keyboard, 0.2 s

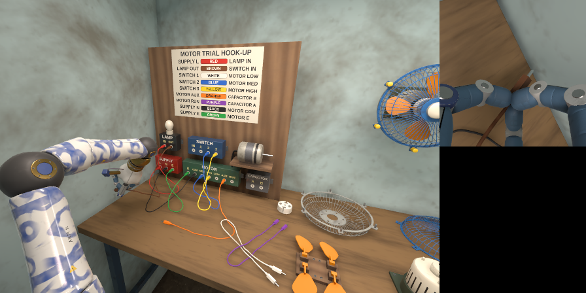R -396 438 695, -56 81 18, -12 -29 95, 2, tips 0 -10 132, 6 3 130, -8 6 132. Base. Camera 547, 1 33 94, 100 -2 0

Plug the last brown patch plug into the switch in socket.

> d27 r19 w12 i1 e12 j1 x2 thumb 0 1 0 index -1 -1 -1 middle 2 -1 -1
